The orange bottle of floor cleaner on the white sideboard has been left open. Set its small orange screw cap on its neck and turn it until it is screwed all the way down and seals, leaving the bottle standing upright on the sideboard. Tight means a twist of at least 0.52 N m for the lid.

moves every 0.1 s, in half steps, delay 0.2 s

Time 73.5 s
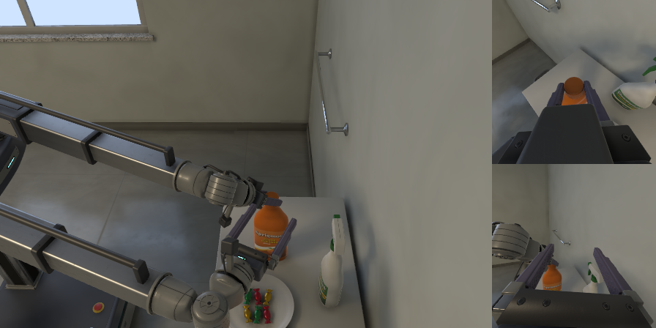C542 R509662394548499588588500452080e456662350 L512706445550569552573499431039e459662425

L500504502498538504500
L500504500498548504500
L500504500500554504500
L500504500500556504500
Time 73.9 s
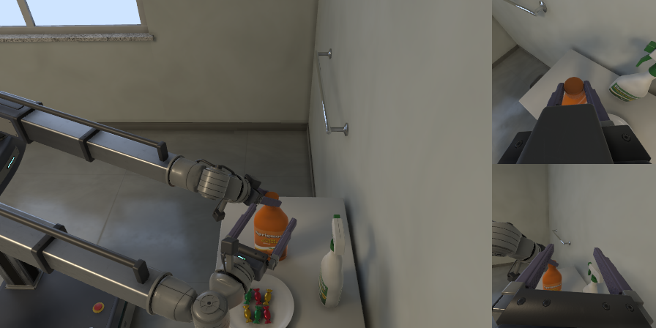C542 R509662394548499588588500452080e456662350 L512706445561569538553499415039e452662433

L500504500500558504500
L500504500500558504500
L500506498500558504500
L500506498500558504500
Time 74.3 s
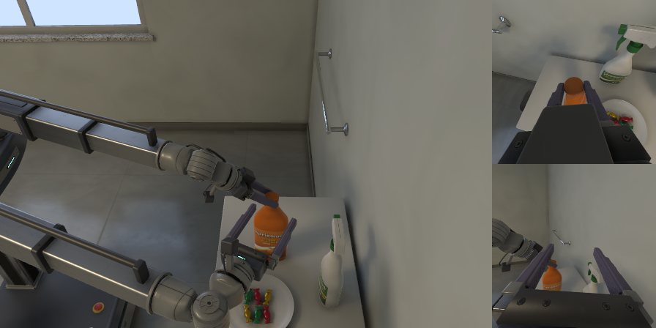C542 R509662394548499588588500452080e456662350 L513706444571569511515500401039e445662448

L498506498500560504500
R502500502 L498506498502560504500
L498504498502558504500
L498504498502560504500
